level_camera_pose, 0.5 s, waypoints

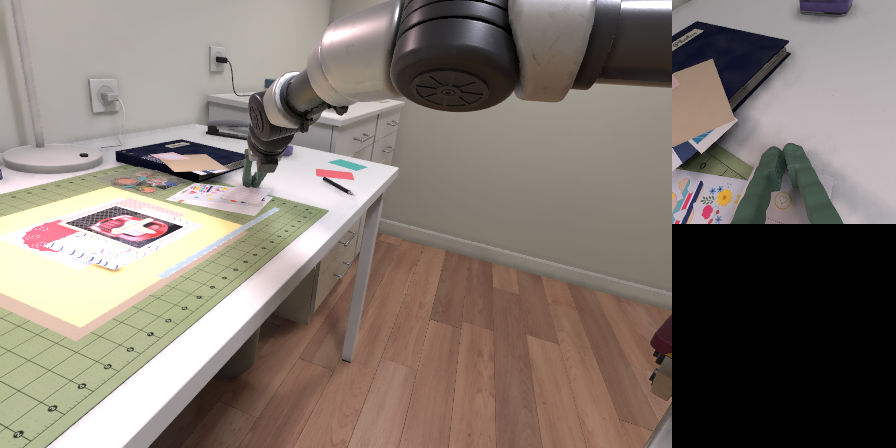R -148 266 805, -27 67 69, 93 0 36, 0. Camera 1036, 5 39 92, 99 -13 0
R463566451473567569593500536000

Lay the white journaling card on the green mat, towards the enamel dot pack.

R463568455473567569593500536000
